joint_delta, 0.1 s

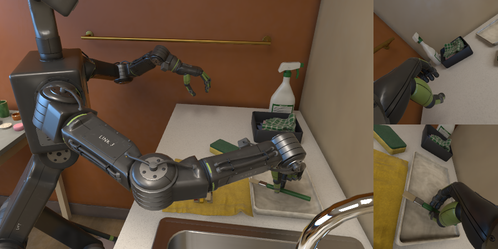R joints 67 55 -58 62 100 -65 -45, 595 -386 962, 4 4 -100, 73 68 5, 9, tips 15 35 124, 24 59 125, 6 59 124, -10 43 56, -22 42 52. L joints 58 44 -47 118 39 -74 40, 543 139 1067, 33 -10 -94, -89 29 -35, 41, tips 15 -19 124, 21 -75 125, 4 -75 125, -13 -76 122, -28 -77 109. Torso joints 442. Base. Camera 156 -904 1483, 27 85 -46, 95 -30 0

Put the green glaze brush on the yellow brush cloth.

R487528492573467540599491t500505499i499497499m500497499r500500500l501499501 L500500500500500500500501t500500500i500500500m500500500r500500500l500500500 B500500500
